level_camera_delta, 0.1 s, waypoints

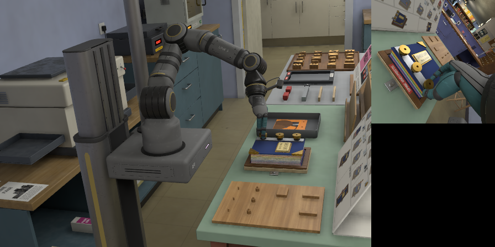R 182 516 1278, 0 100 0, -12 0 -99, 17, tips 12 19 105, 13 59 105, 5 37 57. Base. Camera 588, -3 34 94, 99 10 0

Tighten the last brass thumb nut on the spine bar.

R500500500499493500499t500500500i500500500m500500505 B500500499
